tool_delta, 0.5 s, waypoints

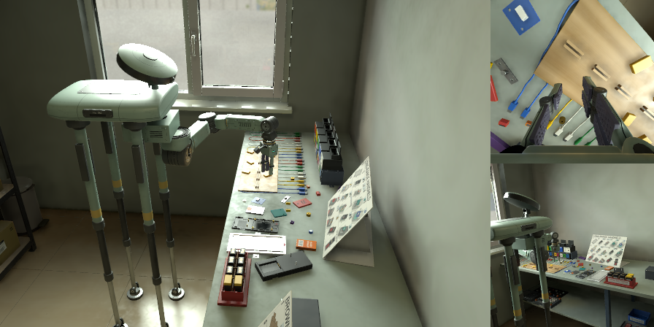R 118 951 1790, 0 100 -1, -54 1 84, 35. Base. Camera 1809, 0 46 89, 100 0 0

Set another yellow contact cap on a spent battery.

R435563524499499503500 B500500500
